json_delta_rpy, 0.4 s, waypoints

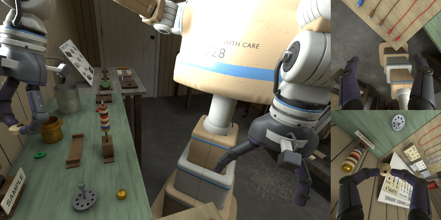R 567 -305 253, 34 1 -94, -2 100 0, 21, tips 0 -21 129, 0 17 130. L 393 118 189, 0 0 -100, 0 -100 0, 126, tips 0 75 146, 0 -74 147. Base. Camera 674 32 454, -80 -36 -48, -44 89 8

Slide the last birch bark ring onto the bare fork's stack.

{"right": {"position": {"x": -129.1, "y": -12.0, "z": -3.9}, "rotation": {"roll": 0.0, "pitch": 0.1, "yaw": 25.4}, "grip": 0.05, "thumb": {"thumb_x": 0.0, "thumb_y": 4.7, "thumb_z": -1.8}, "index": {"index_x": 0.0, "index_y": -7.8, "index_z": -3.2}}, "left": {"position": {"x": -0.6, "y": -0.6, "z": 0.4}, "rotation": {"roll": 0.1, "pitch": -0.1, "yaw": 0.0}}, "base": {"forward": 0.0, "left": 0.1, "turn_left": 0.0}}
